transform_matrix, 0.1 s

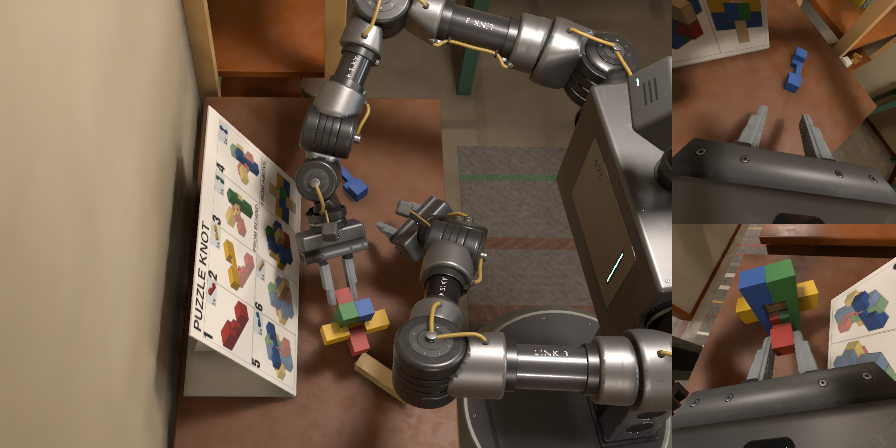R 529 -32 915, -9 74 -67, 98 19 8, 27. L 412 -186 890, 39 -67 -63, -78 -61 16, 46. Base. Camera 657 687 2440, -8 -49 -87, -99 14 1
right matrix: -0.185 0.978 -0.091 0.529 0.646 0.191 0.739 -0.032 0.741 0.078 -0.667 0.915; gripper: 0.027
left matrix: 0.489 -0.778 0.394 0.412 -0.425 -0.607 -0.672 -0.186 0.762 0.161 -0.627 0.890; gripper: 0.046
base: 0.000 0.000 0.000

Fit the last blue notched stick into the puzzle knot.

right matrix: -0.187 0.978 -0.090 0.530 0.643 0.191 0.742 -0.032 0.743 0.080 -0.664 0.915; gripper: 0.000
left matrix: 0.348 -0.826 0.443 0.428 -0.416 -0.560 -0.717 -0.225 0.840 0.065 -0.538 0.879
